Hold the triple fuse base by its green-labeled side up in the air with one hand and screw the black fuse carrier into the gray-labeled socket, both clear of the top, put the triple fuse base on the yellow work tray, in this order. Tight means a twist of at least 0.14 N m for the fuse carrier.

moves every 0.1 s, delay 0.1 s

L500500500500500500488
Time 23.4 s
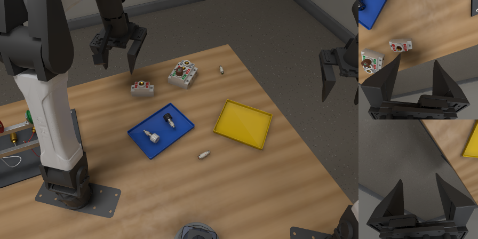C556 R599623349499600497402499520075 L454624377500600497402501519075

L507500506502501500500
L517500515504503500500
L532500526508505499500
L547500533510507498500
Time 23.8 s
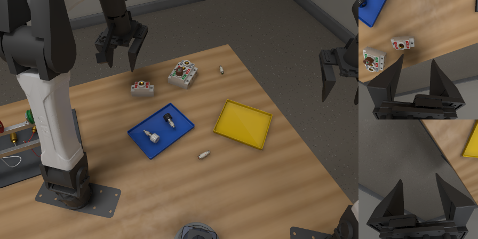C556 R599623349499600497402499520075 L458624380500600500402501522063

L557501533512509498500
L562503531512509497500
L565505526512509497500
L566506522512508496500
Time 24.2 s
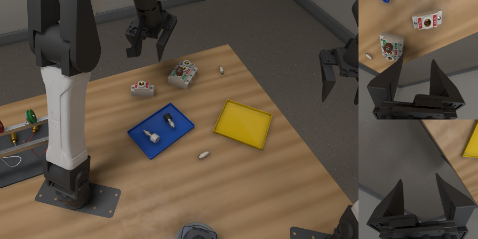C556 R599623349499600497402499520075 L478624392505599513406501533063

L561508516510507496500
L552510512508506497500
L537514507505504498500
L522517503503502500500
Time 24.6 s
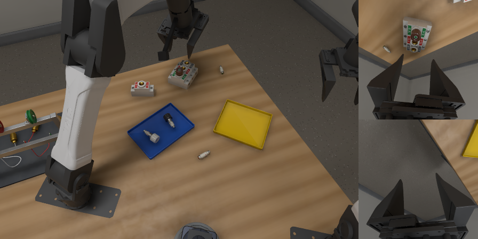C556 R599623349499600497402499520075 L498626397511597523409501542063

L511515501501501501500
L504513500
hold
hold
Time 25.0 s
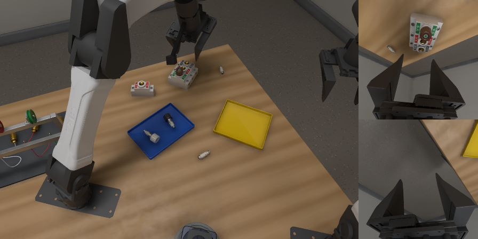C556 R599623349499600497402499520075 L502628397513596525410501543063

L500509500
L499510502
L499511505498497501500
L499517508497496502500
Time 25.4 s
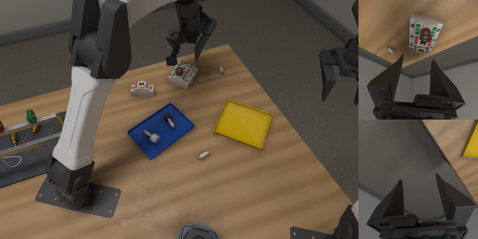C556 R599623349499600497402499520075 L502629397512596525410501543063

L499522510497496502500
L498525512498496501500
L498526512498496500500
L498527509498497500500
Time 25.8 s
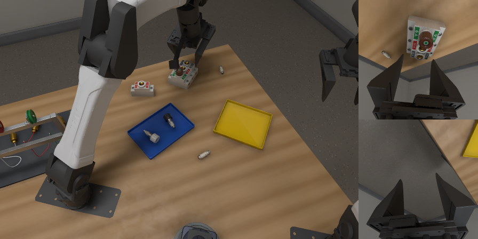C556 R599623349499600497402499520075 L502636400510597521408501540063

L498526504498498501500
L499522501
L498517500498499501500
L498514499
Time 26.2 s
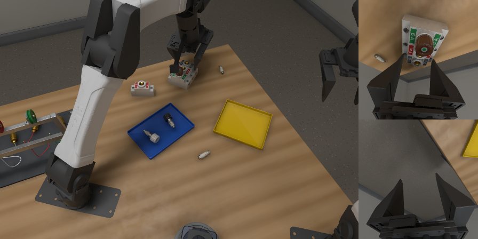C556 R599623349499600497402499520075 L502642402510597521408501539063

hold
hold
L498510499498499501460
L498510499498499501460
L498510499498499501460
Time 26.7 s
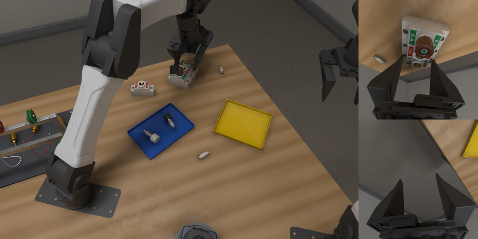C556 R599623349499600497402499520075 L502643402509597521408501539061

L498510499498499501460
L498510499498499501490
L498510499498499501490
L497510499498499502490
hold
hold
L498510499498499501500
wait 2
R491498508504506502485 L501488502500496498500
R480496516508512505500 L506465504502492494500
R466492527511521509500 L513445503502482488500
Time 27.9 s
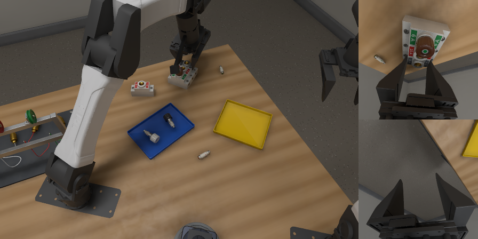C556 R598623350498600498402499522067 L502642401510597521407501538045

R455487533513527512500 L519437502502472481500
R449481537514529515500 L523443501501466477500
R448476538514529517500 L522452500499464476500
R448472535511528520500 L521462499496465476500
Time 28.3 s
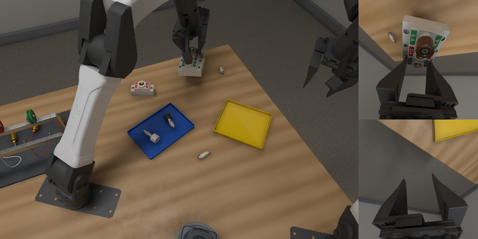C556 R584621360486598512415481550060 L507628402519595524402517508045

R448470533508527522500 L520464501495465475500
R449469530505525523500 L519464501494466474500
R449467529504524524500 L517464501493466473500
R449462527502522526500 L515463500492466473500
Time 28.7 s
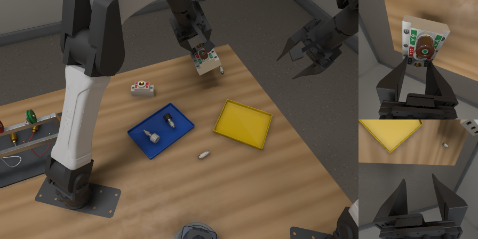C556 R565613372468590529445458572060 L514621401531591527416539463045

R448459524500521528500 L514463500491467472500
R448458519498518529500 L511463499490469471500
R449458517496516529500 L509463498490470471500
R454470514494512526500 L506465498492474474500
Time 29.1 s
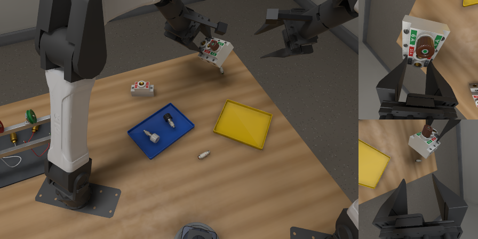C556 R547601381449577539484448584060 L517617400542586530453549427045

R461483512493509521500 L505467499494479477500
R471495509495505514500 L504469500497486481500
R481503507497502507500 L505470502500492484500
R489508504497501503500 L506470503503496488500
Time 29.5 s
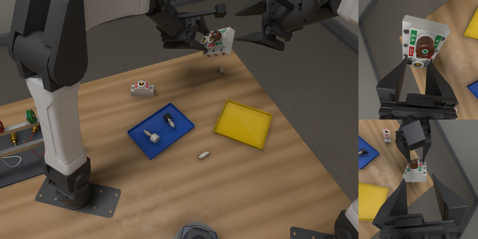C556 R533593386435564541509453588060 L516615398549581532486543411045

hold
hold
hold
R495512501497500502500
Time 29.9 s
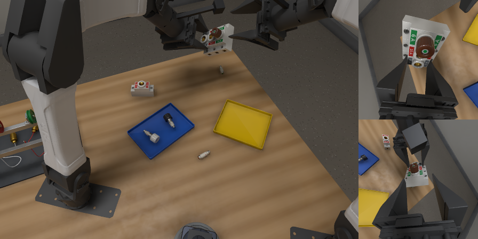C556 R531592387434563541511454588060 L516614398551580532491542410045

R493515502
R490518502497500504500
R488519503497501505500
R487520503497501505500
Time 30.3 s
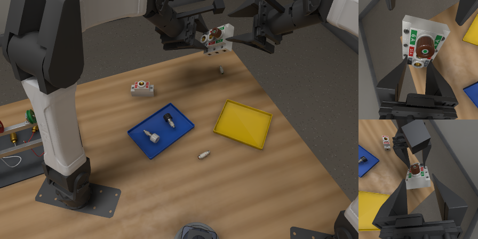C556 R529595387433561541513455588060 L516614398551580532491542410045

R488520504497500504500
R490519504
R492517503498500502500
R493514502
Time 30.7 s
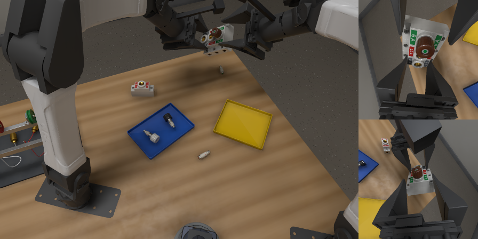C556 R526600389431560541515457589060 L516614398551580532491542410045

R494511502
hold
hold
R497509501498500500460
